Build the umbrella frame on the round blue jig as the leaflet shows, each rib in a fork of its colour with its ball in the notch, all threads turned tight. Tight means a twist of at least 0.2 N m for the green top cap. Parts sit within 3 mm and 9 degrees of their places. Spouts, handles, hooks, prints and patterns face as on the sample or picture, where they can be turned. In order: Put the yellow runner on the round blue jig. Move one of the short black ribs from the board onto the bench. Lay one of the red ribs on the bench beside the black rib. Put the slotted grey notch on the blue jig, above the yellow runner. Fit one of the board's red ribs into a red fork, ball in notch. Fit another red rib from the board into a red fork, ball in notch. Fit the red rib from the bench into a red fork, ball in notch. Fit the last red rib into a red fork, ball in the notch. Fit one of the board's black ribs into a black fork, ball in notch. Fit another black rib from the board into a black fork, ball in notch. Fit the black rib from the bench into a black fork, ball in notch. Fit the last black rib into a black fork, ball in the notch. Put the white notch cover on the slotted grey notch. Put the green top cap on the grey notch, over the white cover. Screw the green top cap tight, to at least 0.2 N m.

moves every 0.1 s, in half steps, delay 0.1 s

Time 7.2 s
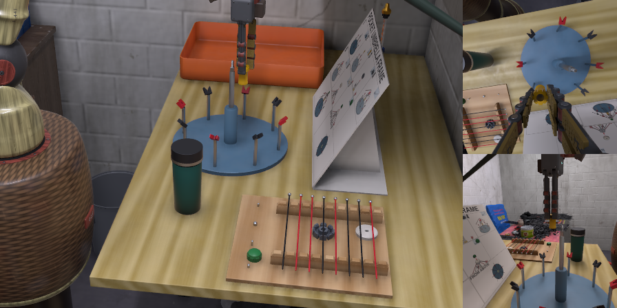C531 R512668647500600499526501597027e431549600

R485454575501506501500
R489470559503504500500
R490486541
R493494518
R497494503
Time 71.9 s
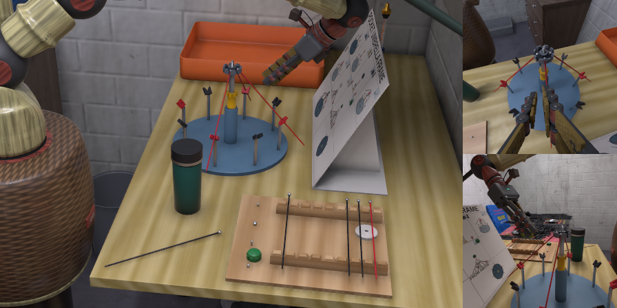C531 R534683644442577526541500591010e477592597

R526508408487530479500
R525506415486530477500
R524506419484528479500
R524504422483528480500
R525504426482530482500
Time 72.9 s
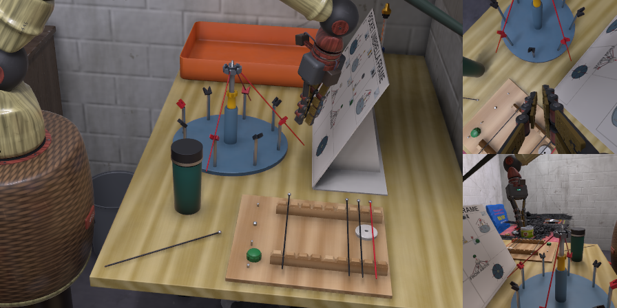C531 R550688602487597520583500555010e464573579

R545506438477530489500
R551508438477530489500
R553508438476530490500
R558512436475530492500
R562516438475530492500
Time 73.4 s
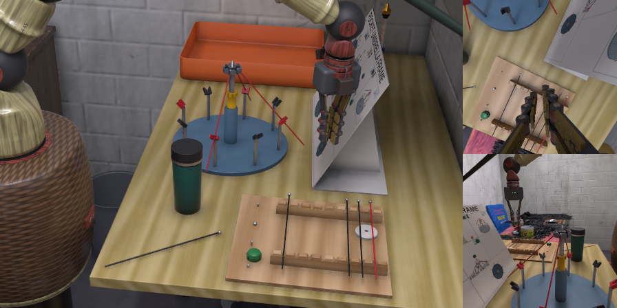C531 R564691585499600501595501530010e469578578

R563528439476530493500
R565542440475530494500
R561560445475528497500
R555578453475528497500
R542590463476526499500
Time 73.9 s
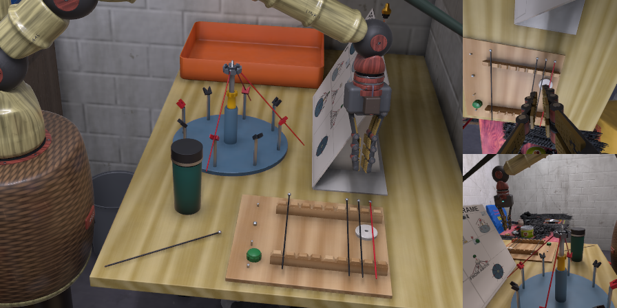C531 R581703570500598479600501503010e484601578

R525592477480522500500
R511580489484516499500
R501560496492510497500
R497534497496504499500
hold
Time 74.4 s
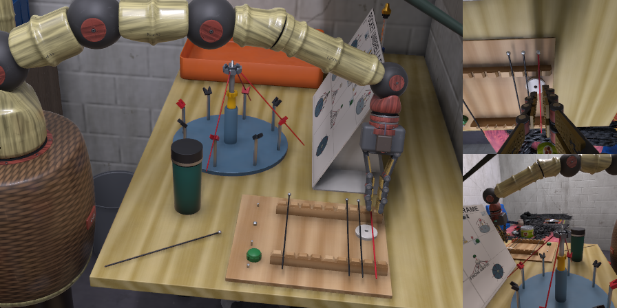C531 R587724565495594467599501487010e491623581

R496500499
hold
hold
R496510490
R493524482
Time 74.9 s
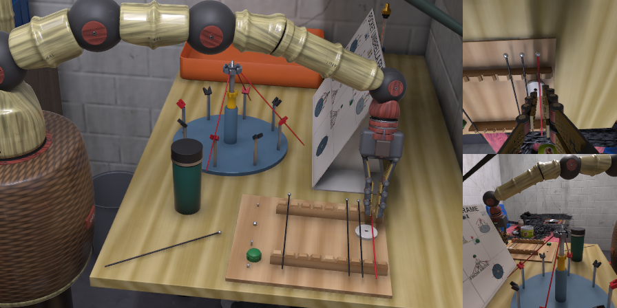C531 R587725565495594466599500487010e491624580

R493530484
R494522494
R496510499
hold
hold
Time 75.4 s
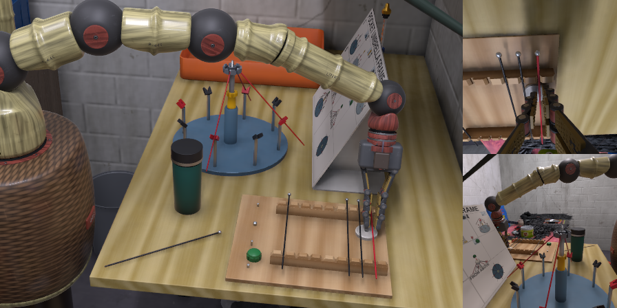C531 R587732563495594466599501487010e491627580

R496494499501500499490
R496496499
hold
hold
hold
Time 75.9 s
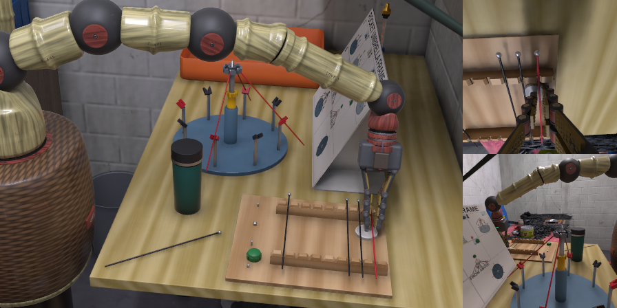C531 R587731563496594467599500487004e491627579

hold
hold
hold
hold
hold
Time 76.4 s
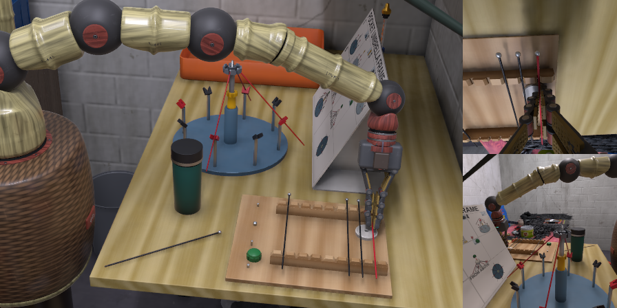C531 R587731563496594467599500487002e491627579

hold
hold
R494468497
R493436499
R484404501
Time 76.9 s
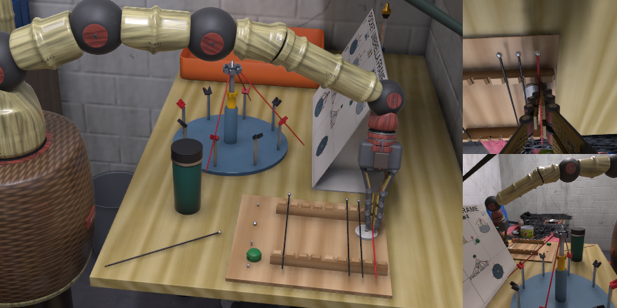C531 R587728563496594466599500487001e490621579

R470394504
R458392509
R445398516
R431408522
R421416526
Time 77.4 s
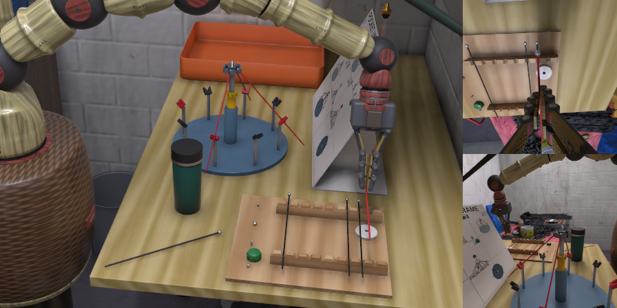C531 R577702566497594466599499488001e479593581

R412428531
R407436537
R405446541
R404452546
R403458550
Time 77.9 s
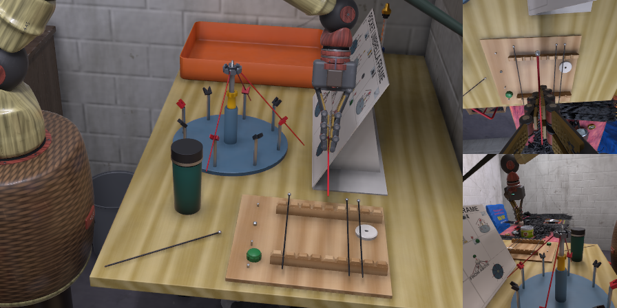C531 R554685576497594466599499488001e460570585

R404460557
R408462561
R415462565500498503500
R439462567500480503500
R466464562500460503500
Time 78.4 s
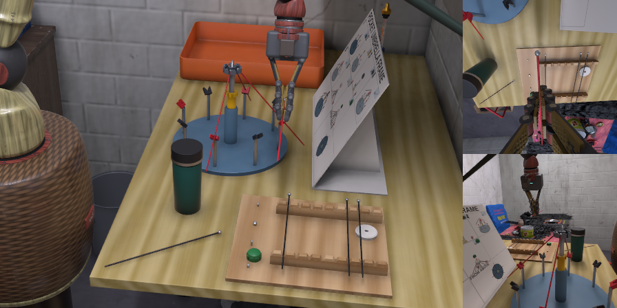C531 R531675592497594466600499490001e442557590

R496472558501440501500
R516476552501428501500
R527480552500422500500
R530480555501422499500
R524482561501420499500
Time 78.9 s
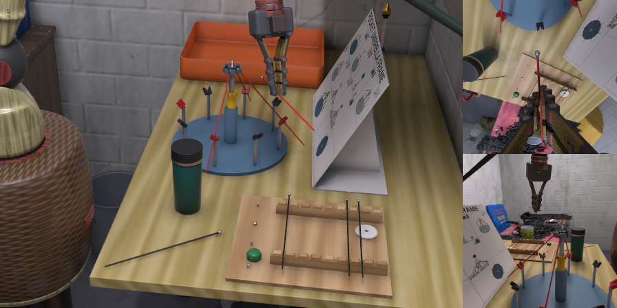C531 R533669607516594470587500549001e435553593

R522482566500420500500
R516482572500420500500
R513482575503420500500
R506486576503422503500
R498488576501422507500
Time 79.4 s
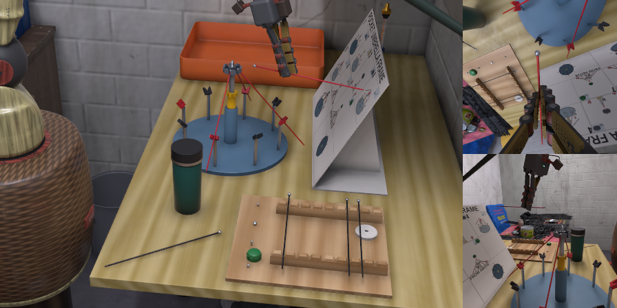C531 R538665627532594489531501595001e431550595

R490494578501422510500
R483494579501422513500
R476496578499422516500
R468496575496420516500
R459498572493422516500
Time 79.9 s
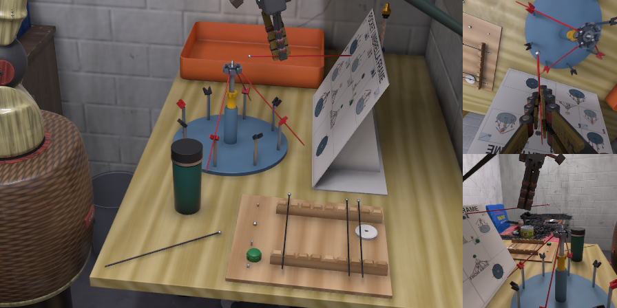C531 R535664648521597508461501592001e435552599

R451500567490422516500
R445502561489422514500
R439506555487424513500
R437506547484424510500
R434508538482424507500
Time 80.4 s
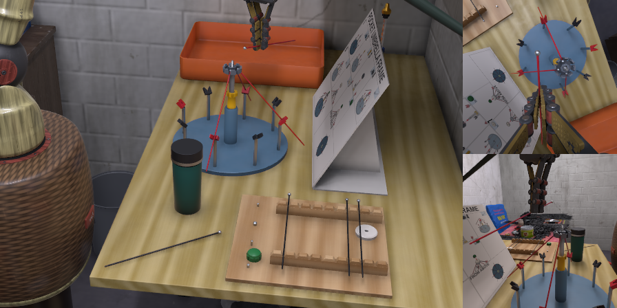C531 R522666665503600506410500543001e437556608

R431512530479424504500
R429518523477424503500
R431520516479424499500
R435524509479424496500
R438528500479424490500
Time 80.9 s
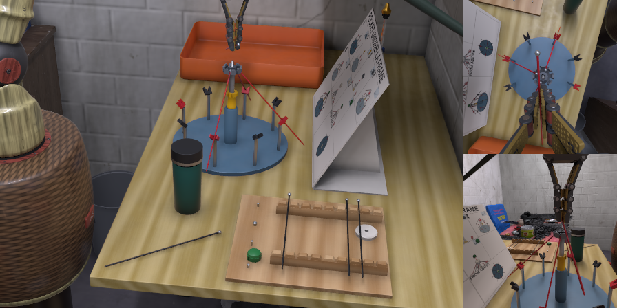C531 R504671672504599487404500473001e430556617

R442534493480426489500
R448540488483426486500
R453544485484426485500
R460548483486428483500e467492504
R469546483490438484500
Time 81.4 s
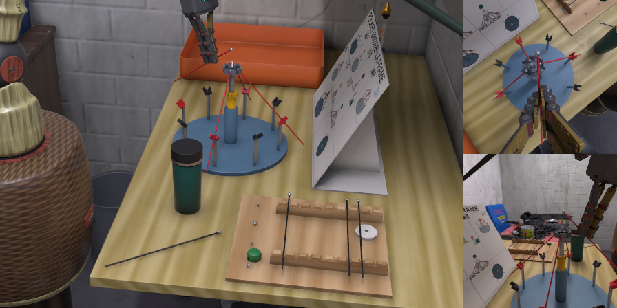C531 R490682670528594481444500417001e418553617

R482528487496462490500
R493510493
hold
hold
hold
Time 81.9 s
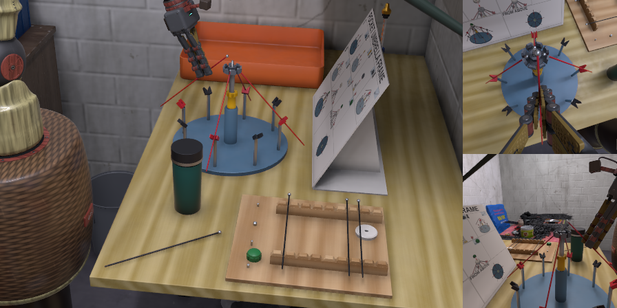C531 R488688668538592485464500407001e416552616

hold
R492510497500492497500
R487522499499486496500
R489518497
R493504499
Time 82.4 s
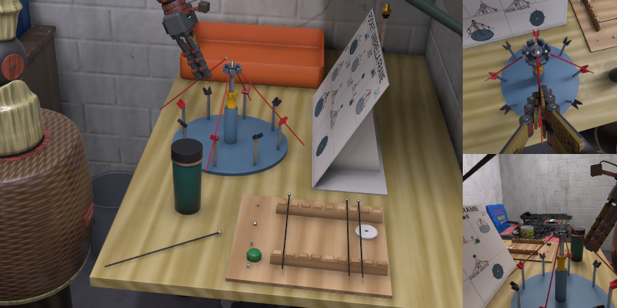C531 R486691668540591487470499405001e415553617

hold
hold
hold
R499496499500498500500
R499500499
R500504497500500500500
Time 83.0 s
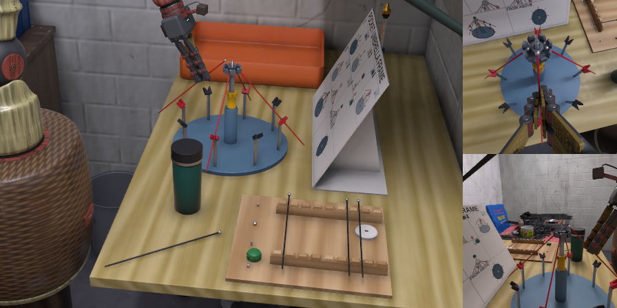C531 R486692668540591487471499404001e415553617

R503510497
R501514499
R500516497
R497514497
R497510497
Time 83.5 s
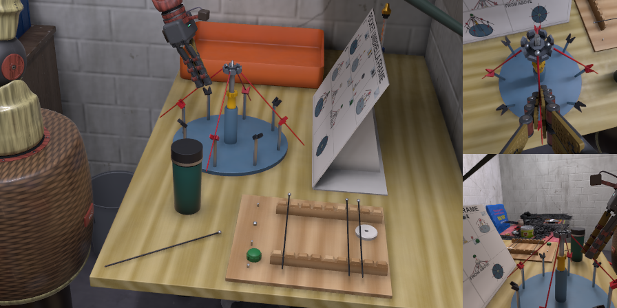C531 R487696668540591487470499404001e417556619

hold
hold
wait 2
R497496497500500500510
hold
hold
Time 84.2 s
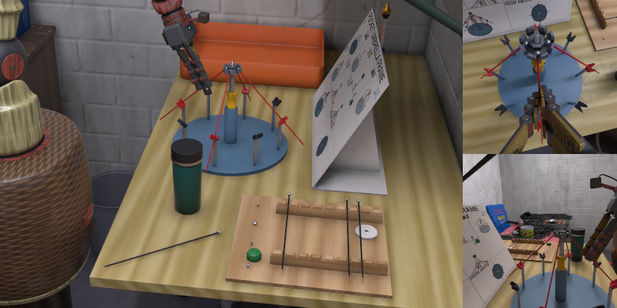C531 R487697668540591487471499404001e417556619

hold
hold
hold
R496484499
R493460501
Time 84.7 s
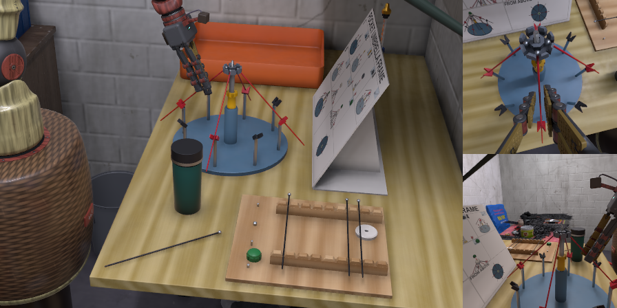C531 R487697668540591487470499404016e417556619

R492432500500510500497
R491410494501524501500
R504400484503540506500
R521402467504556510500
R544426447504566510500
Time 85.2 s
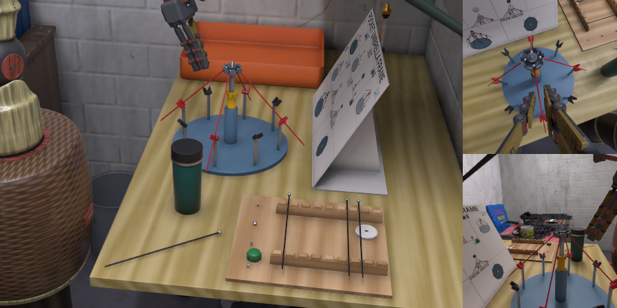C531 R487677666534592481451500413015e414548612

R563460430506572508500
R569490422509576508500
R569510422510578507500
R565518426510578504500
R561522430510578501500
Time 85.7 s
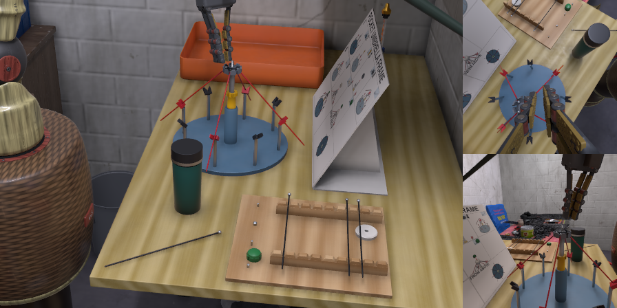C531 R504672649510596473407499463013e429552609

R556522435511576500500
R555522436510576499500
R553522435511576497500
R552522436511576494500
R551520438510576493500
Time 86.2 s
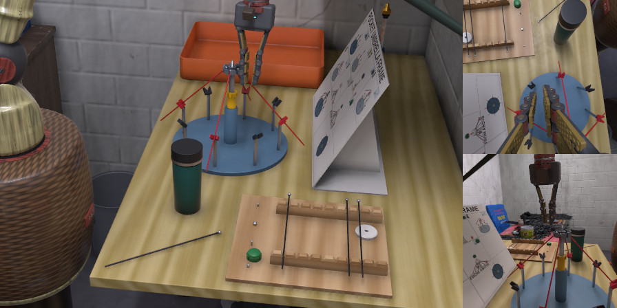C531 R520679632493598483406499534013e444558601

R549520439510576493500
R548518440508576491500
R546520439507576490500
R548520440506574489500
R546520442504576487500
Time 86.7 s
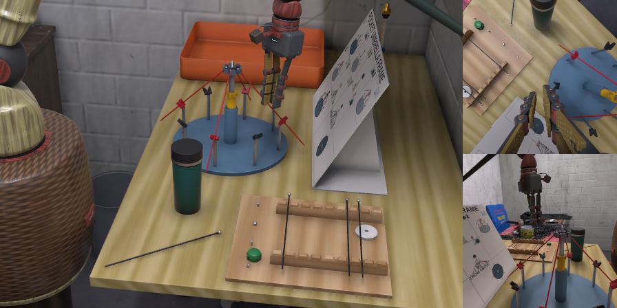C531 R534685616492600497451499587013e452562591

R546520442503576486500
R546522442501576487500
R548520440499576487500
R549520442497576486500
R551522443496576487500
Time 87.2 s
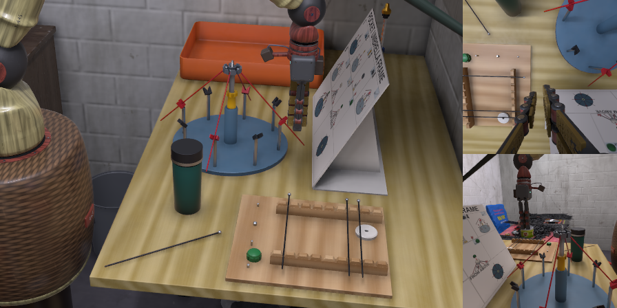C531 R547692600502600500520500598013e458566584

R551524440494576489500
R555524439493576487500
R556524435491576489500
R559526432490576490500
R563530430489576492500
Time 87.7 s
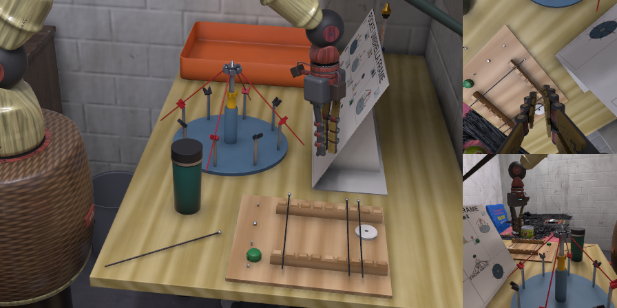C531 R562699584508599490579500561013e468577581

R562542432489574494500
R561556436489570497500
R549570447489562497500
R534578463489552497500
R514568480492536497500
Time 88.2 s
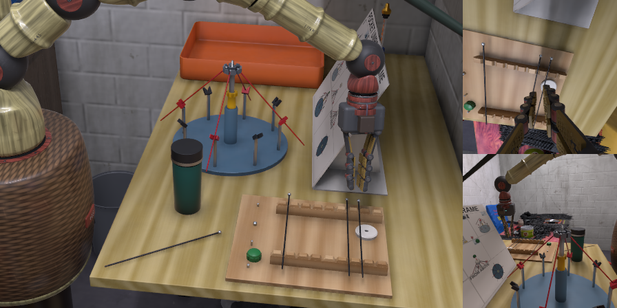C531 R579715568499597477600501501013e484603578

R503550492496520499500
R499526499499508499500
R497510500
hold
hold
